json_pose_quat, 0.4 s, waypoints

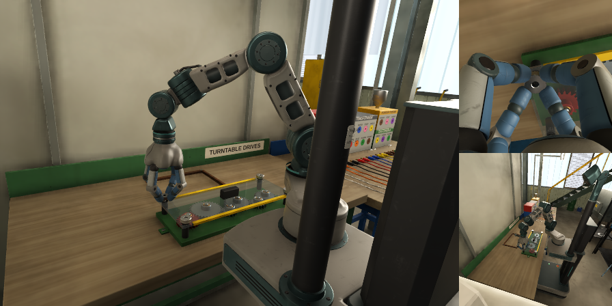R 415 217 77, 1 0 -100, -85 -53 -1, 22, tips 0 -20 154, 20 0 155, 0 20 155, -21 0 155. Base. Camera -290 505 443, 77 -56 -30, -57 -82 6
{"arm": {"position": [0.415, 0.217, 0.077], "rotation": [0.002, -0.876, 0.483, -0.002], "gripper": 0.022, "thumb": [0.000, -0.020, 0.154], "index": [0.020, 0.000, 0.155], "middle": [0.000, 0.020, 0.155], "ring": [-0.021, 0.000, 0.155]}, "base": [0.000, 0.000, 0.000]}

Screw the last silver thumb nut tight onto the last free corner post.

{"arm": {"position": [0.416, 0.218, 0.077], "rotation": [0.004, -0.580, 0.814, 0.000], "gripper": 0.007, "thumb": [0.000, -0.013, 0.151], "index": [0.004, 0.000, 0.146], "middle": [0.000, 0.003, 0.146], "ring": [-0.003, 0.000, 0.146]}, "base": [0.000, 0.000, -0.001]}
